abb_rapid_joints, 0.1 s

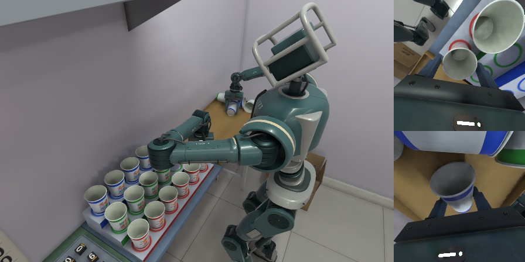R joints 93 74 -117 86 -69 66 84, 415 -426 884, -5 28 -96, -98 -18 0, 57. L joints 89 36 -101 123 -97 81 -152, 341 102 944, -1 0 -100, 86 50 -1, 82. Torso joints 436. Base. Camera -64 815 1703, 41 -69 -60, -86 -51 -1
T_ROB_R: MoveAbsJ [92.8,73.7,-117.3,86.5,-69.4,66.0,84.3], vmax, fine, tool0;
T_ROB_R: g_MoveTo 57.2;
T_ROB_L: MoveAbsJ [88.8,36.2,-100.7,123.2,-96.6,81.3,-152.3], vmax, fine, tool0;
T_ROB_L: g_MoveTo 81.9;
Set_torso [436.2];
Set_base [0.0,0.0,0.0];

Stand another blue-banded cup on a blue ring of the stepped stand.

T_ROB_R: MoveAbsJ [93.0,73.8,-117.2,86.7,-69.5,66.3,84.5], vmax, fine, tool0;
T_ROB_R: g_MoveTo 50.5;
T_ROB_L: MoveAbsJ [88.9,36.2,-100.6,123.3,-96.4,81.3,-152.3], vmax, fine, tool0;
